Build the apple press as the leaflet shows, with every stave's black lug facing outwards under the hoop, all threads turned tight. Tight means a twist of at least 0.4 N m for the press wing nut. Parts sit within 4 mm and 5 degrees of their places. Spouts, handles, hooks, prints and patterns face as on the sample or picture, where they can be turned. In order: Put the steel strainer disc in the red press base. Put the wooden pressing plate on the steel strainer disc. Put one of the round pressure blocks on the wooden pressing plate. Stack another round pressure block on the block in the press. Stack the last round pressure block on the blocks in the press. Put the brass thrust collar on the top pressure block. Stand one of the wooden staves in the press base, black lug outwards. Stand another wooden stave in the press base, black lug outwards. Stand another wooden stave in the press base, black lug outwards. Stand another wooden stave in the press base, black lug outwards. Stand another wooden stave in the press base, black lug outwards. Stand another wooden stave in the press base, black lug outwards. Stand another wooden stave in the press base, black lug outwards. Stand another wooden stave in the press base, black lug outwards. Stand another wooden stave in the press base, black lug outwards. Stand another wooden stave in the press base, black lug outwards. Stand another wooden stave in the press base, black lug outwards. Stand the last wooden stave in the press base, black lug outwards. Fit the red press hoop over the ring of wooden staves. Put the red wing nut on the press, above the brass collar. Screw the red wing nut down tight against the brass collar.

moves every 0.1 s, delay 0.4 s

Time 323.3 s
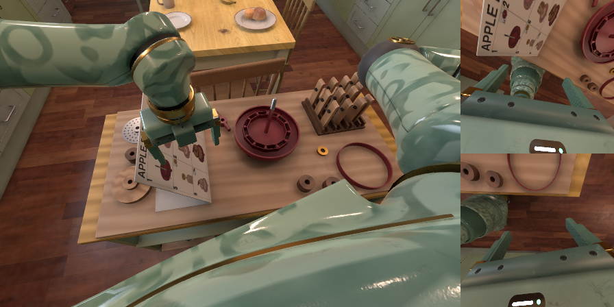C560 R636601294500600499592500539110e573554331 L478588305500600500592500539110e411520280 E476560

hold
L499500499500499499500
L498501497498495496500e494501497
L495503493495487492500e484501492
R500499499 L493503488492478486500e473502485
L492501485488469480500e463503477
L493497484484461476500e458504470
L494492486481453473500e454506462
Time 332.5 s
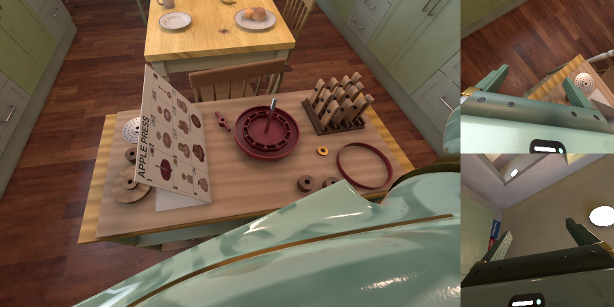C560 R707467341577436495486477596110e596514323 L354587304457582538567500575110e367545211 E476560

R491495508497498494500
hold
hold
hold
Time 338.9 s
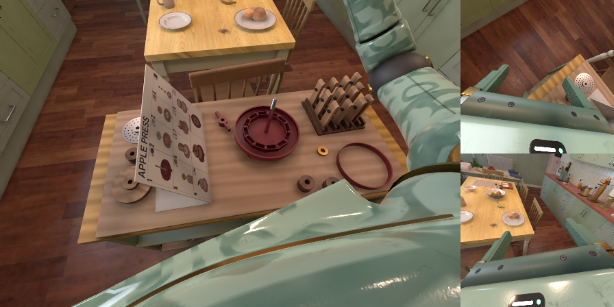C560 R551530419521528594591459492110e580558328 L354587304457582538567500575110e367545211 E476560

R505560465478504512500e525487487
R509553466479506510500e521487488
R511544468482506508500e516490490
R511533472485506507500e513493491
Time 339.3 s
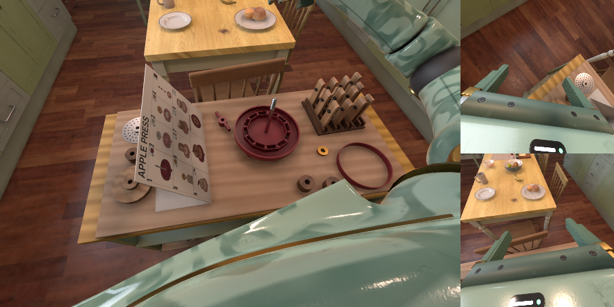C560 R543561406503557582598484508110e598551321 L354587304457582538567500575110e367545211 E476560

R509525478488506505500e510494493
R506516485492504503500
R504507492496502501500
hold
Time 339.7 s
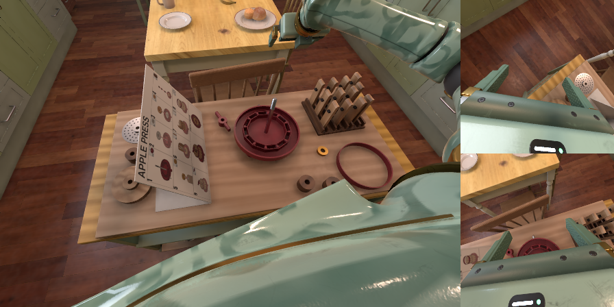C560 R547582392501577564600497501110e605547316 L354587304457582538567500575110e367545211 E476560

hold
R500499500
hold
hold
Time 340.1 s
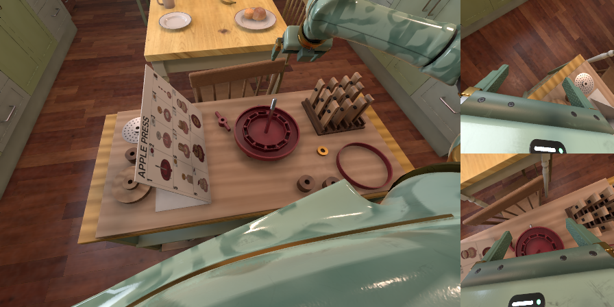C560 R549587388501582558600500497110e607546315 L354587304457582538567500575110e367545211 E476560

R500497500 L500494499
R500495500 L500487499
R500494500 L501476500
R500494499 L501466500
L501457499
L500452499
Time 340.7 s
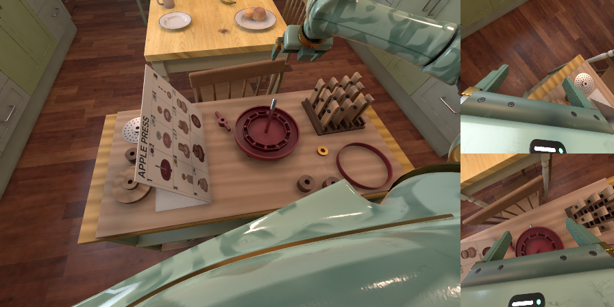C560 R549586388501582558600500497110e607546315 L354586304457582538567500575110e367545211 E476560

L501454499
L501460500
L500472500
R500499500 L500483500
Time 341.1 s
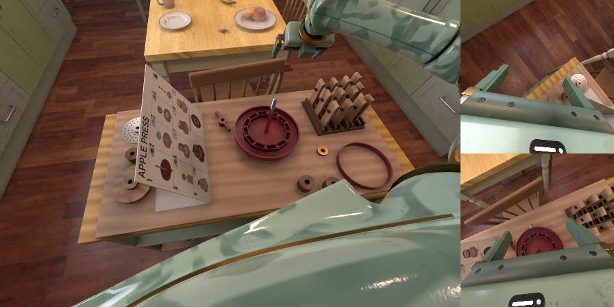C560 R549585388501582558600500497110e607546315 L354568304457582538567500575110e366540213 E476560

L500492499
L500497500
hold
hold
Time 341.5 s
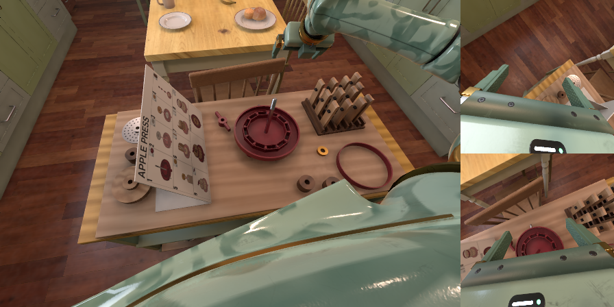C560 R549585388501582558600500497110e607546315 L354556304457582538566500575110e366537215 E476560

B500499499
B501493493
B502481481
B502467469
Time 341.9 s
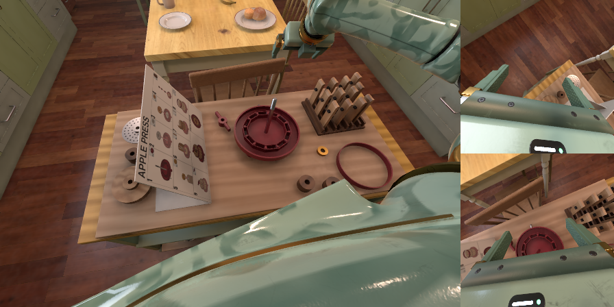C560 R549585388501582558600500497110e607546315 L354554304457582538566500575110e366536216 E476560

B503456458
L505497501 B503450452
B503449451
B503451454
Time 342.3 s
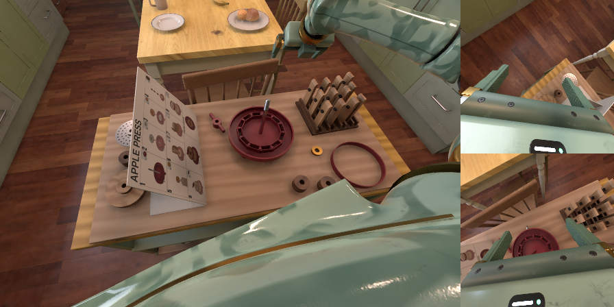C560 R549584388502582558600499497110e606546316 L354555304457582539566500575110e366536214 E476560

B503459461
B502470470
B501483483
hold
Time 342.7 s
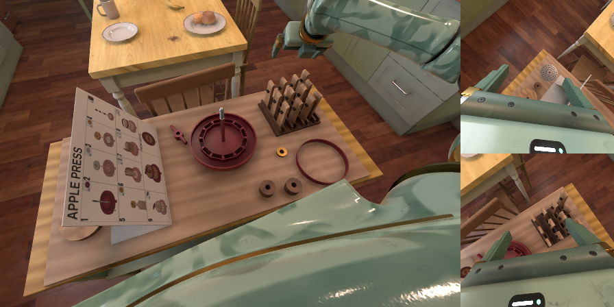C560 R549585388501582558600500497110e607546315 L354554304457582538566500575110e366536216 E476560

hold
hold
hold
hold
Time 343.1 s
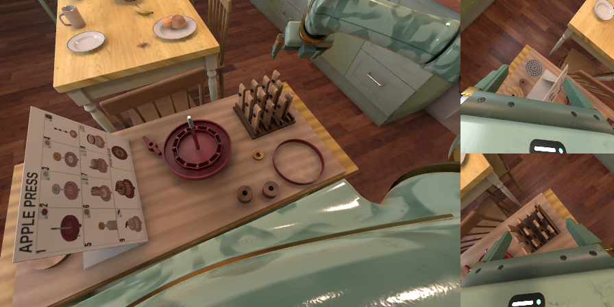C560 R548585388501582558600500498110e606546315 L354554304456582538566501575110e365536216 E476560

hold
hold
hold
R500504500e500506500 L500504500e500504500
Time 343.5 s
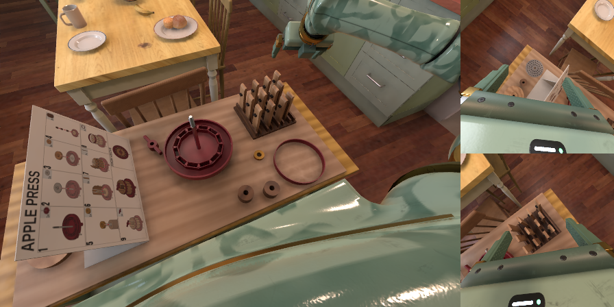C560 R549585388501582558600500497110e607546315 L354554304457582538566500575110e366536216 E476560

R501511500e499514501 L500510500e499511501
R500518500e500522502 L500518500e498518502
R500524500e500526502 L500524501e497522501
R500528500e500528502 L500528501e497524501
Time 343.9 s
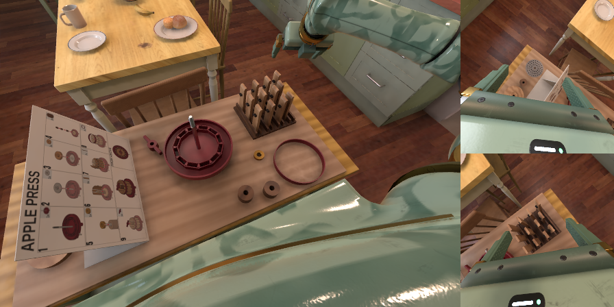C560 R549585388501582558600500497110e607546315 L354555304457582538566500575110e366536216 E476560

R500528500500500500500e500527502 L500527500500500500500e497524500
R500524500e500525502 L500524499e497524501
R500521500e501522502 L500521500e497522502
R501521500e501522502 L500522500e497521501
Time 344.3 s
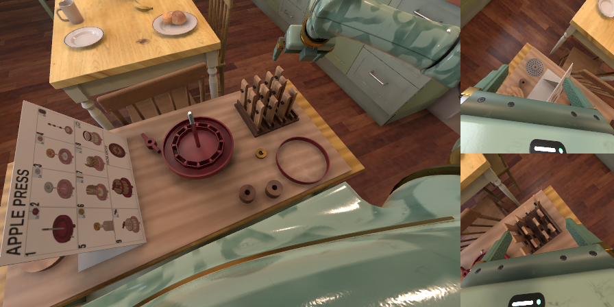C560 R550586385502582558600500498110e608548313 L355556301457582538566500575110e366536213 E476560

R501521500e501522502 L500521499e497520501
R500521499e501522503 L501521499e497521501
R500521499e501522503 L500521499e497522502
R500521499e501522503 L500521499e497522501
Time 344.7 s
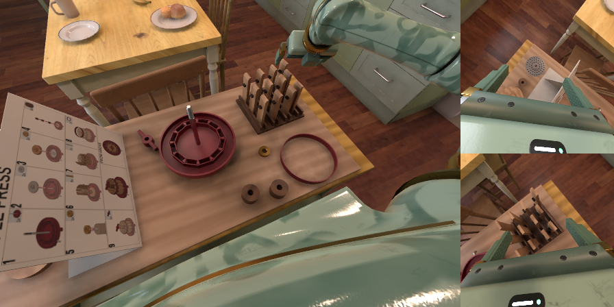C560 R551587382502582557600500498110e610549310 L356557298457582538566500575110e366537210 E476560

R500519500e502521502 L500518499e497520501
R501515499e502519503 L501514499e497519502
R501508499e502514502 L501509499e498515502
Re500506501 L500502499
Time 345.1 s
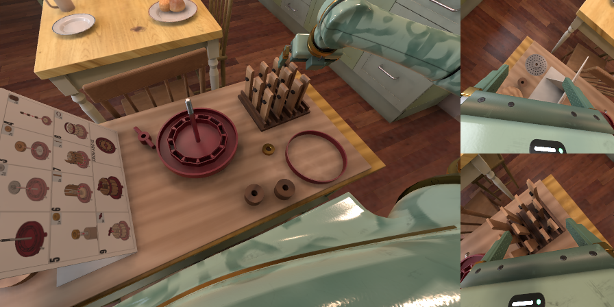C560 R553587379502582558600500498110e612547308 L358556294457582538566500575110e367535207 E476560

hold
hold
R500501499
hold
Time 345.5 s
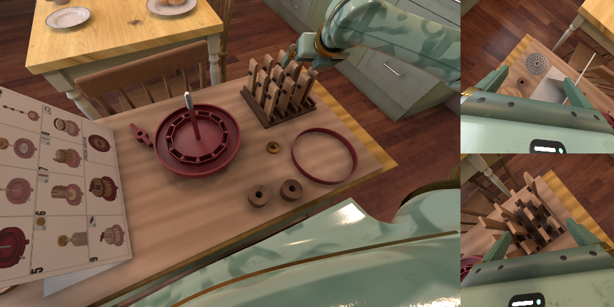C560 R554584375502582558600500498110e615547305 L359553291457582538566500575110e367535204 E476560

E506498
E527491
E557480
E581472
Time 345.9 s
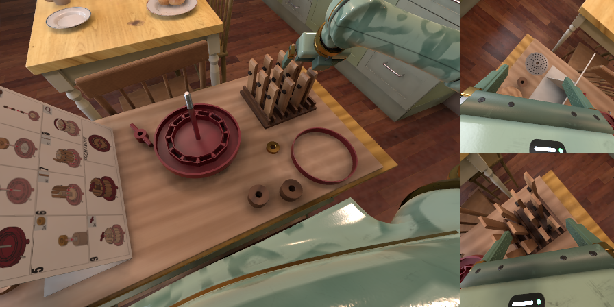C560 R554584375502582558600500498110e614547305 L359554291457582538566500575110e367535204 E476560

E587470
E570476
hold
hold
